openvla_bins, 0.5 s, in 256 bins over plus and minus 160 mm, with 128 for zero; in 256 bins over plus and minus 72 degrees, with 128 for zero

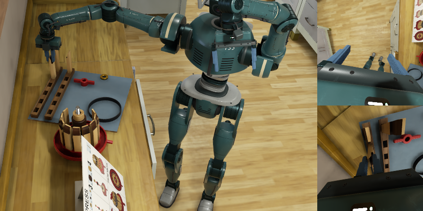R -528 -229 1952, -7 74 67, 99 12 -3, 16. L 252 -130 1315, 15 89 44, -97 5 23, 110. Base. Camera 2239, 7 -74 -67

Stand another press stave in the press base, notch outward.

128 123 123 128 128 128 0 128 128 128 128 128 128 255 128 128 128
